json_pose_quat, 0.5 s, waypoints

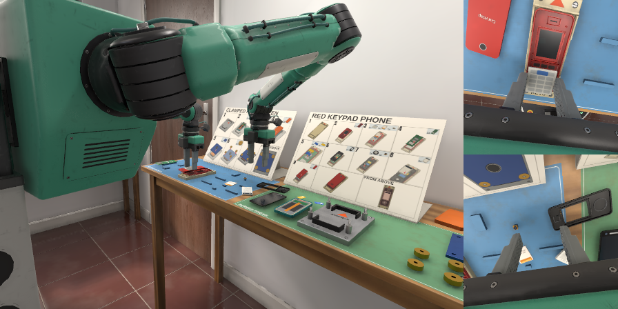R 623 -125 84, 0 0 -100, -18 -98 0, 54. L 527 120 47, -1 1 -100, -17 -98 -1, 38. Base. Camera -192 -579 305, 80 56 -21, 58 -82 3
{"right": {"position": [0.623, -0.125, 0.084], "rotation": [0.001, -0.996, 0.089, 0.001], "gripper": 0.054}, "left": {"position": [0.527, 0.120, 0.047], "rotation": [0.004, -0.996, 0.087, 0.003], "gripper": 0.038}, "base": [0.000, 0.000, 0.000]}

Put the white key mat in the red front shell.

{"right": {"rotation": [0.001, -0.996, 0.089, 0.000]}, "left": {"position": [0.528, 0.119, 0.042], "rotation": [-0.001, -0.996, 0.086, 0.005], "gripper": 0.033}}
